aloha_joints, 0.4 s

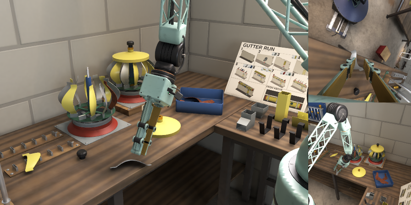R joints 15 46 126 57 36 -87, 593 24 850, -7 53 -84, -28 80 53, 36. Torso joints 149. Base. Camera -42 624 1371, 64 -67 -38, -73 -69 -1
[0.259, 0.805, 2.199, 0.994, 0.632, -1.523, 0.20, 0.149, 0.000, 0.000, 0.000]

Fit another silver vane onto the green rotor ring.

[0.388, 0.885, 2.200, 1.105, 0.828, -1.553, 0.17, 0.149, 0.000, 0.000, 0.000]
